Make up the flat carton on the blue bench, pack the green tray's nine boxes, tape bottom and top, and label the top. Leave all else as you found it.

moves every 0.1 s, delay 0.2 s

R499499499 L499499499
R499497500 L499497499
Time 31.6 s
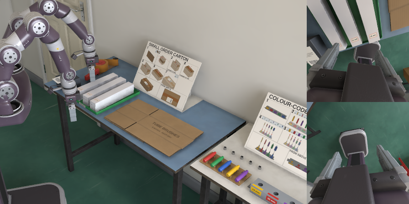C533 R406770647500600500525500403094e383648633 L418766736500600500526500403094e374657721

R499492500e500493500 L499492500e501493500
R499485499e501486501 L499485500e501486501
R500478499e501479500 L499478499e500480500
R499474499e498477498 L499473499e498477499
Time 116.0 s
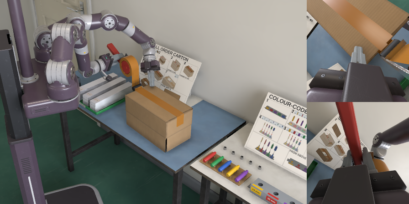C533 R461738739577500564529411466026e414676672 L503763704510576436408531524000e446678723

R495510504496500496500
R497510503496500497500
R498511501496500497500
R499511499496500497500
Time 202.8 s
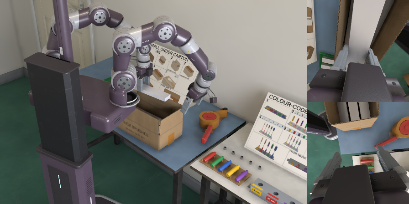C533 R546747628474593524567500574094e513644610 L494754680499600501438500422048e442650669

hold
hold
L498499500499500499500
hold
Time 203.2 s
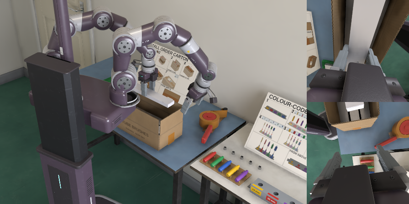C533 R546747628474593524567500574094e513644610 L498756675500600501433500426048e446653665

L500506499502500502500
L500518499506500506500
L503524497506500506500
L509523493
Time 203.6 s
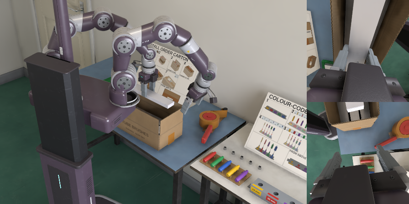C533 R546747628474593524567500574094e513644610 L498758675497600502433500426048e447654665

L510525494498500498500
L504532500495500494500
L500540506495500494500
L501544509497501496500
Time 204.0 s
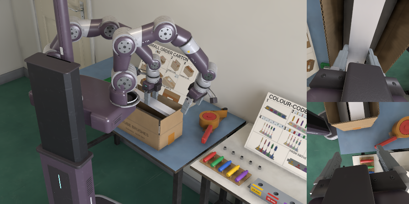C533 R546747628474593524567500574094e513644610 L501770673495600504433499426048e454663663

L502545509
L504542507500500498500
L503533505
L500521502
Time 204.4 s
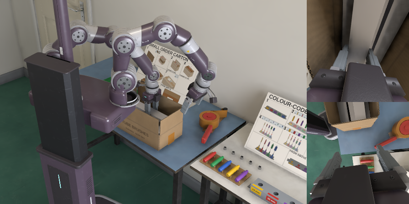C533 R546747628474593524567500574094e513644610 L503789676499600500432499426048e458677668

L499511500
L499504500
hold
hold
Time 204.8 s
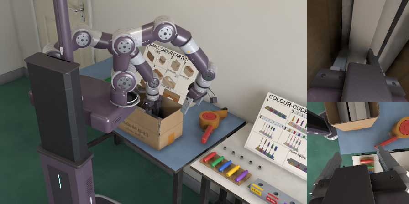C533 R546747628474593524567500574094e513644610 L503797677500600500433500426048e460686669

hold
L499499500500500500507
hold
hold
hold
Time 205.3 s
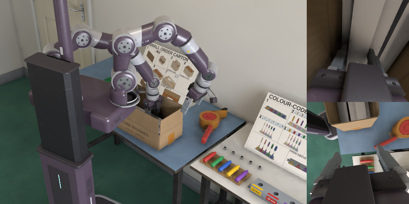C533 R546747628474593524567500574094e513644610 L504797678500600500433500426055e460686669

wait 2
L497482498
L496463496
L495450494
L493442492
L492438492
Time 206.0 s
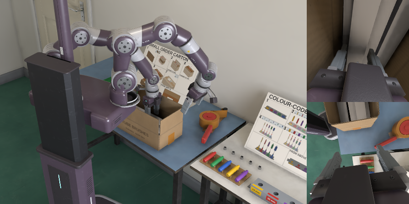C533 R546747628474593524567500574094e513644610 L503790677500600500433500426055e459679668

L491438496500498501500
L484443511500489501500
L475452527500480501500
L465471542499475501500
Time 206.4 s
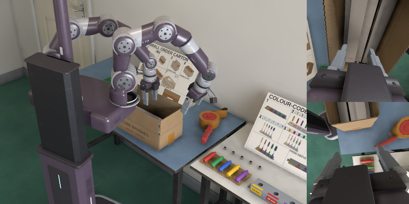C533 R546747628474593524567500574094e513644610 L500765674501600501433501425055e451659666

L458487551500473501500
L455500554500473501500
L455506554500474501500
L455510553501474501500
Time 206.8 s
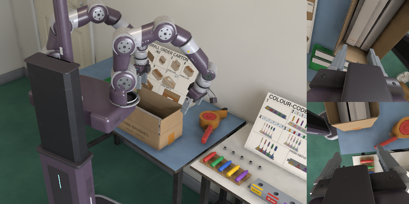C533 R546747628474593524567500574094e513644610 L485752693501600500466500406055e437647676

L456512553501474501500
L456515552501473501500
L456517552501473501500
L457519551501474500500
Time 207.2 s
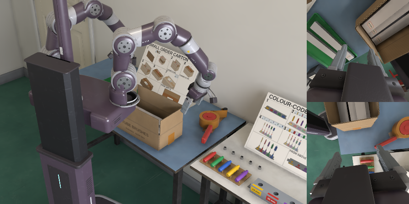C533 R546747628474593524567500574094e513644610 L469756713500600500499500400055e431648686

L458521551501474500500
L457523550501474501500
L457524550501473501500
L458525549502474500500
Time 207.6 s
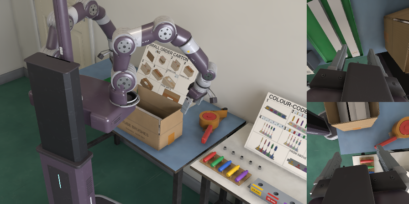C533 R546747628474593524567500574094e513644610 L452764736500600499537499407055e424654700

L460526546502475500500
L474516530501484500500
hold
L498499501
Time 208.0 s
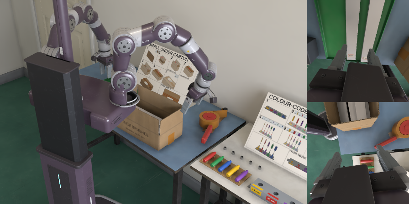C533 R546747628474593524567500574094e513644610 L433776758500600499571499430055e415668716

hold
L500503500501500500510
L499519500
L498536500
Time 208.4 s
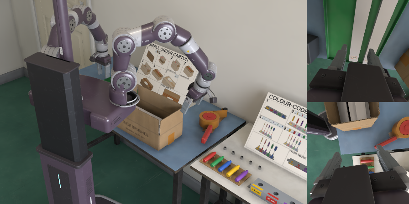C533 R546747628474593524567500574094e513644610 L432776759500600500572500431055e415668716

L498545499
L499544499
L499538498
L499531499501499500500
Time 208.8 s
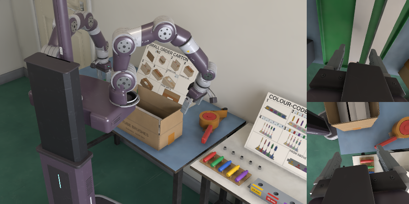C533 R546747628474593524567500574094e513644610 L432789760500600500572500431065e416678719

L499527499
L499524499
Re500499500 L499514499e498518496
L499504500
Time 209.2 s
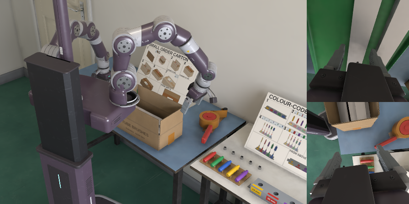C533 R546747628474593524567500574094e513644610 L432804759500600500573500432065e417691722

hold
hold
L499499499500500500497
hold
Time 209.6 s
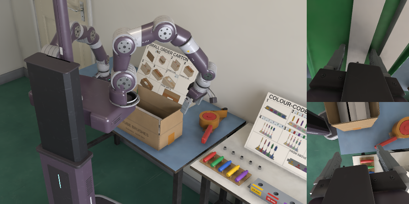C533 R546747628474593524567500574094e513644610 L432808759500600500573500432065e417695721

L499500500500500500497
hold
L499499500500500500497
hold
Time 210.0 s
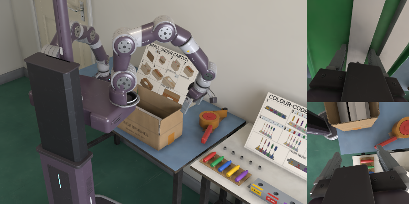C533 R546747628474593524567500574094e513644610 L432808759500600500573500432059e417695721

L500499499500500500497
hold
L499499499500500500497
hold
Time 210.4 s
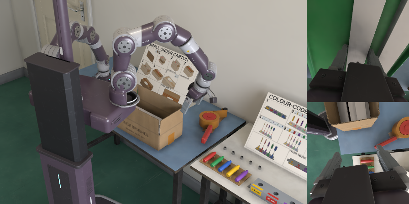C533 R546747628474593524567500574094e513644610 L432808759500600500573500432053e417695721

L499499500500500499497
hold
L499499500501500500497
hold
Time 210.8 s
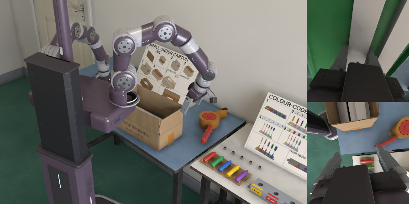C533 R546747628474593524567500574094e513644610 L432808759500600500573500432048e417695721

hold
L500486499
L500471499500502500500
L503452496500510500500
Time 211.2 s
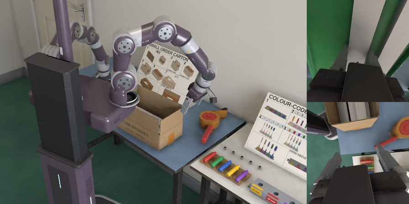C533 R546747628474593524567500574094e513644610 L432808759500600500573500432048e417693720

L506439489499518500500
L512435481499522500500
L518439472499524500500
L524447463499524500500
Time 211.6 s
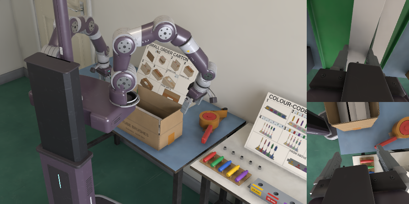C533 R546747628474593524567500574094e513644610 L434786756500600501560501420048e417672714

L528454458499523501500
L532460453498523501500
L535465450498523500500
L536472447498523500500
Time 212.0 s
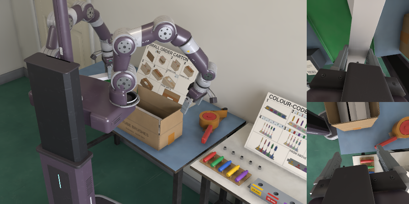C533 R546747628474593524567500574094e513644610 L443767743500600501533501406048e420657703

L537477445499524500500
L537482444499524500500
L538486443498523500500
L538491443498523499500
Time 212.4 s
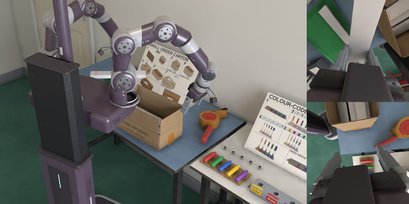C533 R546747628474593524567500574094e513644610 L459754721499600501499501400048e425647688

L539495442499524499500
L539500442499523499500
L538504442498523500500
L538510443498523499500
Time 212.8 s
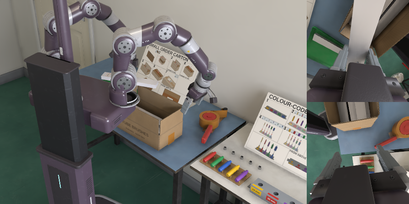C533 R546747628474593524567500574094e513644610 L477751694499600502461501408048e434645672

L535515448499522499500
L521510467499514499500
L507503487
hold
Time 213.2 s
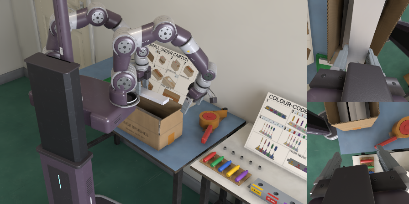C533 R546747628474593524567500574094e513644610 L491755673499600501436500423048e442650664

hold
hold
hold
L498512500504500504500
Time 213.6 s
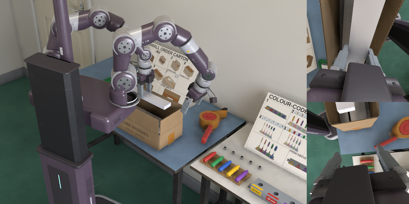C533 R546746628474593524567500574094e513644610 L493756670500600500433500426048e444651663

L498524500507500507500
L503525495
L506523490500500500500
L502528491497500496500
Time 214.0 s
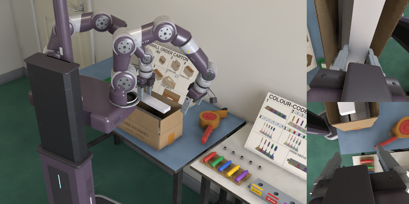C533 R546747628474593524567500574094e513644610 L493762670493600506433500426048e449657661

L495537495495500494500
L490543497496500495500
L489544496498500497500
L490543494
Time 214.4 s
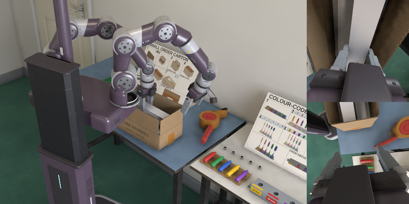C533 R546747628474593524567500574094e513644610 L494776667498600501433500426048e453666662

L493538494
L495528496
L497517498
L498508500
